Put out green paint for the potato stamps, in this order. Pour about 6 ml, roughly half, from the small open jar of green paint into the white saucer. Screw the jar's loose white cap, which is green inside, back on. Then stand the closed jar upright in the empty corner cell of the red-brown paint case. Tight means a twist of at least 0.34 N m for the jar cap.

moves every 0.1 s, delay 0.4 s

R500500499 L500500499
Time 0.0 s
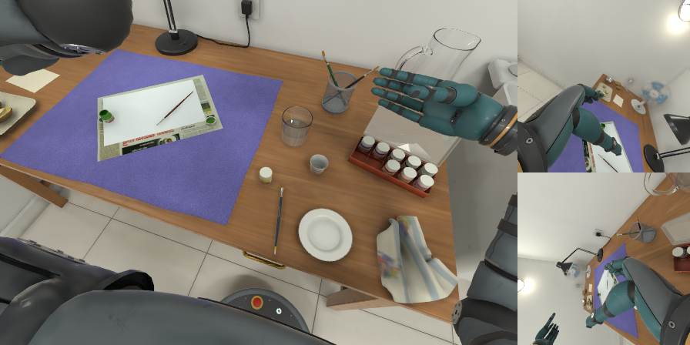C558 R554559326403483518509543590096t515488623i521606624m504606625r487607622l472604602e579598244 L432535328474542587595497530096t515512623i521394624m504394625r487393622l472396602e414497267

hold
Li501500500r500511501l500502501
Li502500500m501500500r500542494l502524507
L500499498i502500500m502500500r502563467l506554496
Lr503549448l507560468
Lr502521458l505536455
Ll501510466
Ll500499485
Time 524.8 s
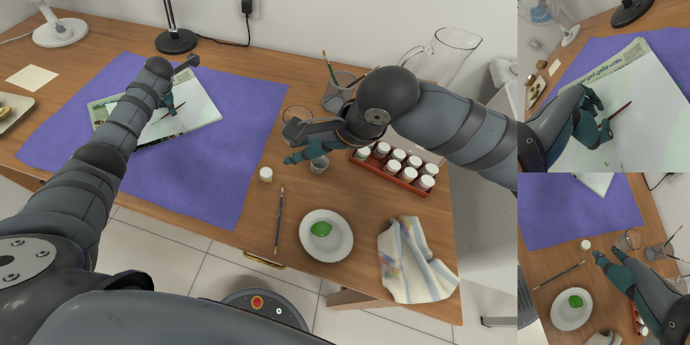C558 R530599306513593467474536590048t569588587i535646593m506655600r477648593l451624582e588555267 L428630385501600499570499429009t518470607i518436608m507456574r490460566l478461559e432582300

L503502497500496500500
L503502496500496500500
L502501496500497500500
L501500497500498500500
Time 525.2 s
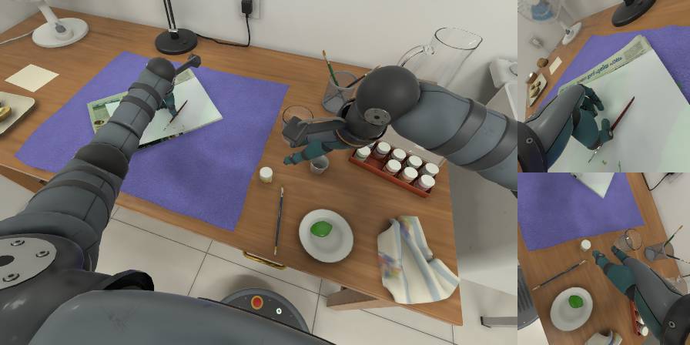C558 R530599306513593467474536590048t569588587i535646593m506655600r477648593l451624582e588555267 L429631385500600499573499432009t518470607i518436608m507456574r490460566l478461559e433582301

L501500498500498500500
hold
hold
hold
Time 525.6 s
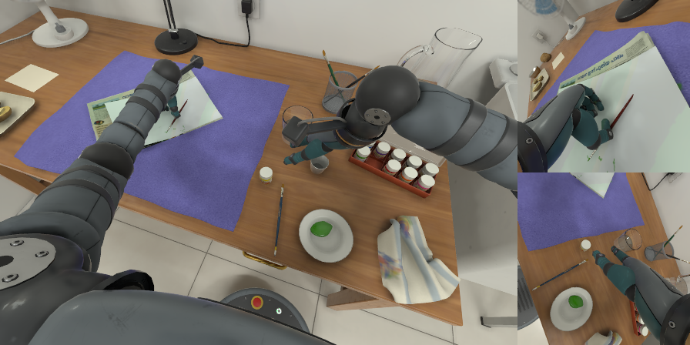C558 R530599306513593467474536590048t569588587i535646593m506655600r477648593l451624582e588555267 L430632384500600499577499436009t518470607i518436608m507456574r490460566l478461559e435582301

Lt500496500i501504500
Lt500495500i501505500
Li501505500
Li500505500
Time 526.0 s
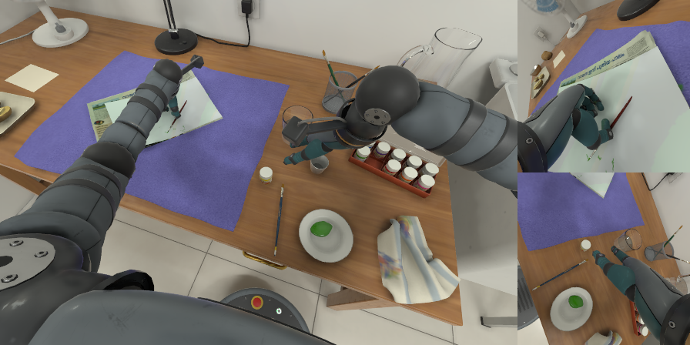C558 R530599306513593467474536590048t569588587i535646593m506655600r477648593l451624582e588555267 L430632384500600499578499437009t518470607i518436608m507456574r490460566l478461559e435582301

Lt500499500i500505500
Lt500499500i500505500
Lt500498500i501505500
Lt500497500i501505499
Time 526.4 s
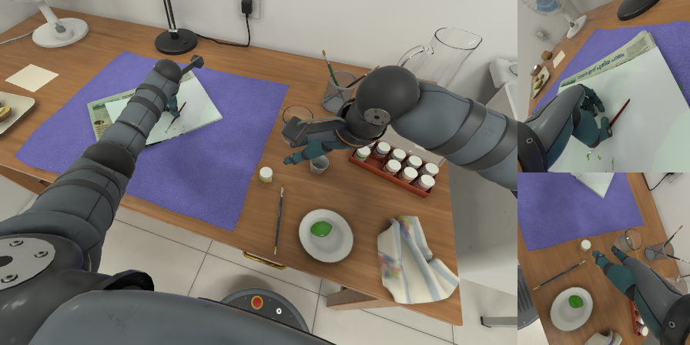C558 R530599306513593467474536590048t569588587i535646593m506655600r477648593l451624582e588555267 L430632384500600499578499437002t518465606i519441608m507456574r490460566l478461559e435582301

Lt500497500i501505499
Lt500496500i501504499
Lt500496500
Lt500495500i500503499
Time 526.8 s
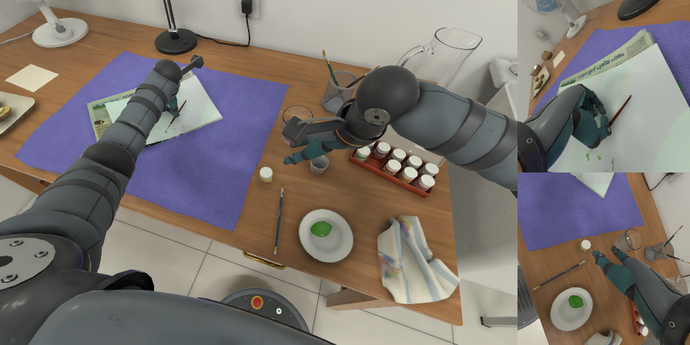C558 R530599306513593467474536590048t569588587i535646593m506655600r477648593l451624582e588555267 L430632384500600499578499437000t518464606i519447608m507456574r490460566l478461559e436582301

Lt500495499
Lt500494499
Lt500494499
Lt501493499
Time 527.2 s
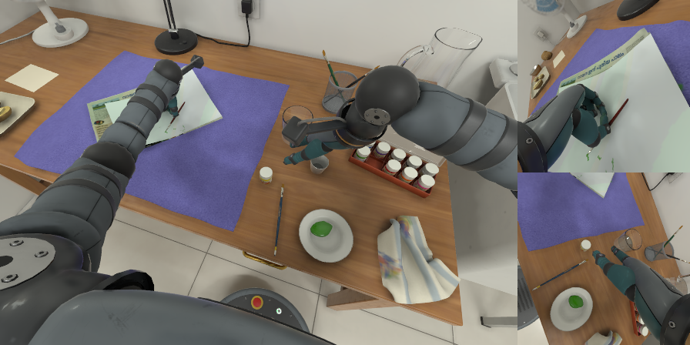C558 R530599306513593467474536590048t569588587i535646593m506655600r477648593l451624582e588555267 L430633384500600499578499437000t517461607i520450608m507456574r490460566l478461559e435582301

Lt501496497i501504497r500500499
Lt501494495i501507495m500500497r500500497l501499498
hold
Lm500500497r500500497l501500497
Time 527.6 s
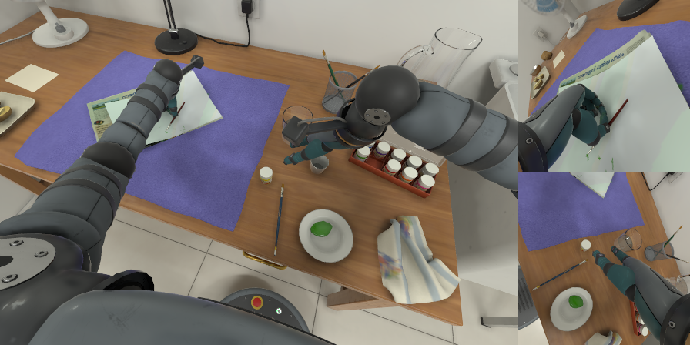C558 R530599306513593467474536590048t569588587i535646593m506655600r477648593l451624582e588555267 L430632384500600499578499437000t516459608i519449609m507456574r490460566l478461559e435582301

Lm500500497r500500497l500500498
Lm500500497r500500497l500500498
Lm500500497r500500497l500500498
Lm500500497l500500498
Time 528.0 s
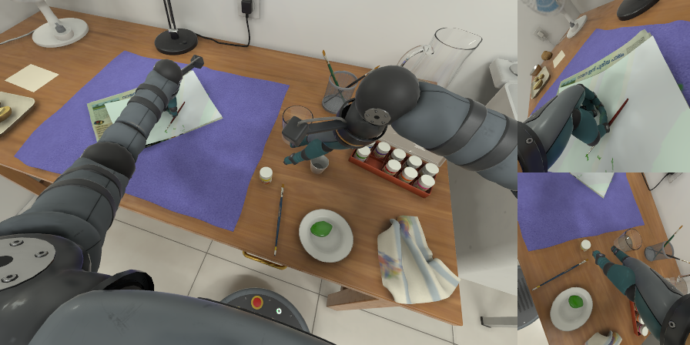C558 R530599306513593467474536590048t569588587i535646593m506655600r477648593l451624582e588555267 L430633384500600499578499437000t517459607i519449608m507456572r491460564l479460558e435582301

Lm500500497r499499498l500499498
Lm500500497l500499498
hold
L501496498r500499499l500499499
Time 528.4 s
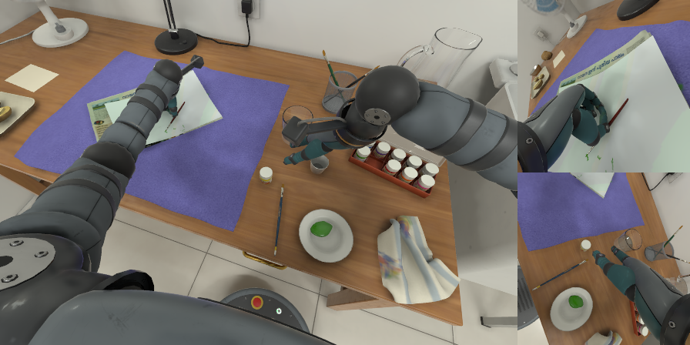C558 R530599306513593467474536590048t569588587i535646593m506655600r477648593l451624582e588555267 L430632384500600499578499437000t517459607i519449608m507456568r491460561l479460555e435582301

L501492498r500499499
L500486498r500499499
L501481498501498500500r500499499
L504483498500493500500
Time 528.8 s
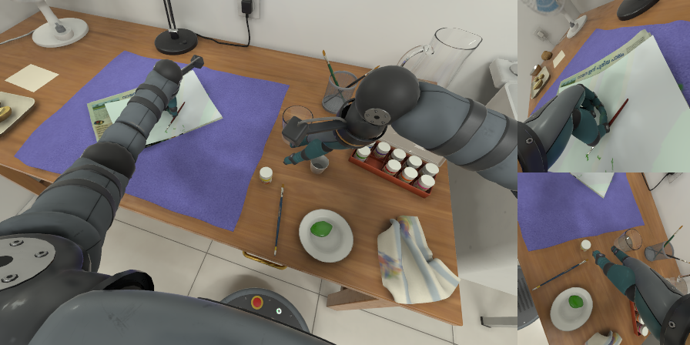C558 R530599306513593467474536590048t569588587i535646593m506655600r477648593l451624582e588555267 L430633384500600499578499437000t517459607i519449608m507456564r490459559l478459553e435582301

L507487497500489500500t501496498i500502498m500500501r500500501l501501501
L509490496500485500500t501497498i500501498m500500503r500501503l501501502
L510491496500483500500m500500505r500501504l501501503
L511492496500482501500i501502498
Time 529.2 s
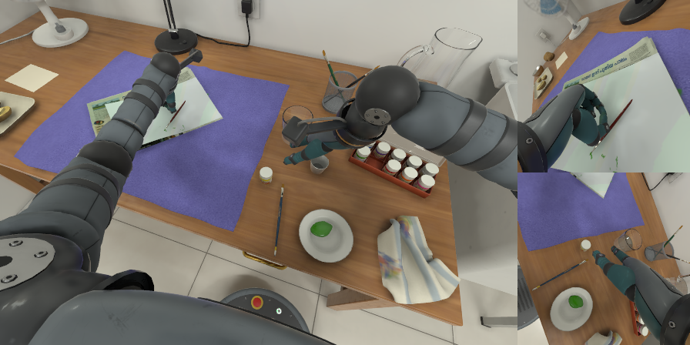C558 R530599306513593467474536590048t569588587i535646593m506655600r477648593l451624582e588555267 L430627384500600499578499438000t517459607i519449608m507456564r490458557l478458552e434581301

L510493496500483501500t501497498m499500501r500500501
L507495496500488500500
L504496496500492500500
L503498497r500500499
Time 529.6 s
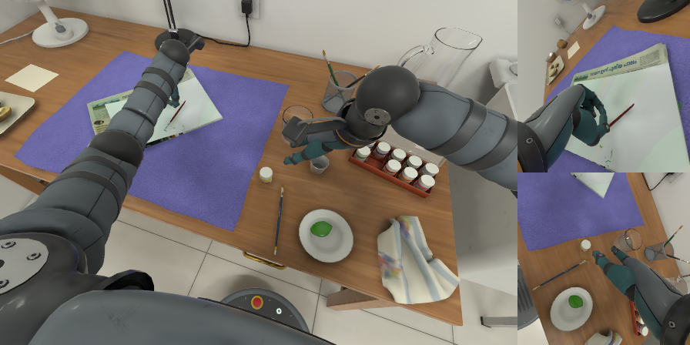C558 R530599306513593467474536590048t569588587i535646593m506655600r477648593l451624582e588555267 L434623383501600499590499456000t517459607i519448608m507456567r490459560l479460554e441578305

Lt500498498i500502499
hold
L500499498500500500500
Lt501498499
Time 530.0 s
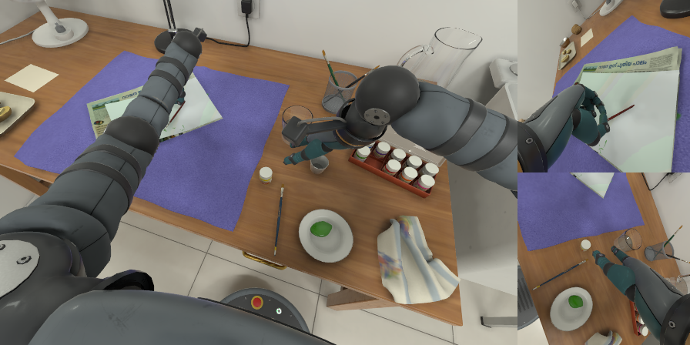C558 R530599306513593467474536590048t569588587i535646593m506655600r477648593l451624582e588555267 L437621382501600500597499475000t517458606i520448608m506456568r490459561l479460555e447574309

hold
Li501501499
Lt501500501i500499502
Lt501513512i497483515m500500501r500500501
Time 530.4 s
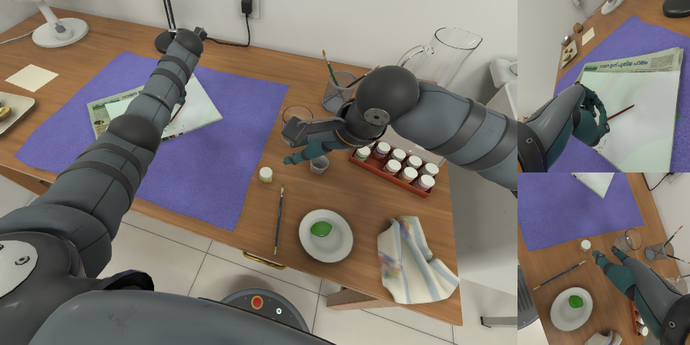C558 R530599306513593467474536590048t569588587i535646593m506655600r477648593l451624582e588555267 L437621382501600499597499476000t517459606i519448608m506456568r490459561l479460555e448574309

Lt498533519i495461519m500500503r500500502l500500501
Lt498547514i497453510m500500505r500501504l500500502
Lt499539504i499469500m500500505r500501504
Lt499520498i500485497r500500502l500500502
